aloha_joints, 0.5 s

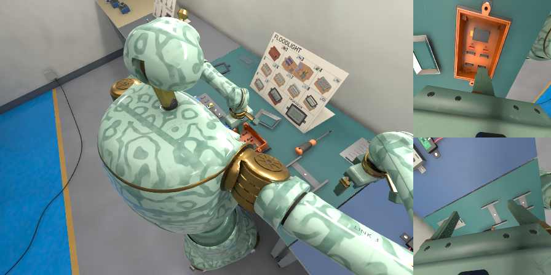R joints 59 98 -62 129 118 -96 3, 310 -425 189, 0 1 -100, -85 53 0, 110. L joints 84 18 -103 115 101 -95 20, 340 29 85, 0 0 -100, -95 32 0, 0. Torso joints 345. Base. Camera -97 -331 855, 34 49 -81, 65 -74 -18
[1.474, 0.315, -1.803, 2.001, 1.757, -1.665, 0.349, 0.00, 1.033, 1.715, -1.076, 2.255, 2.051, -1.667, 0.055, 1.00, 0.345, 0.000, 0.000, 0.000]

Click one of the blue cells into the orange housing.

[1.461, 0.428, -1.752, 2.068, 1.783, -1.723, -0.422, 0.27, 1.033, 1.715, -1.076, 2.256, 2.051, -1.667, 0.055, 1.00, 0.345, 0.000, 0.000, 0.000]
